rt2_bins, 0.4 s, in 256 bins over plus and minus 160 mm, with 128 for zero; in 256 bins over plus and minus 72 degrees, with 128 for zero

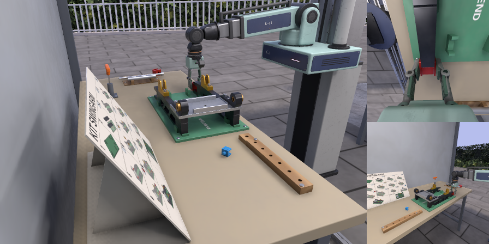R 564 -46 845, 0 0 -100, 100 0 0, 33. Base. Camera 1015 1127 1237, -28 -86 -43, -95 33 -3

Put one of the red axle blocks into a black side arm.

0 128 152 128 128 128 128 194 128 128 128
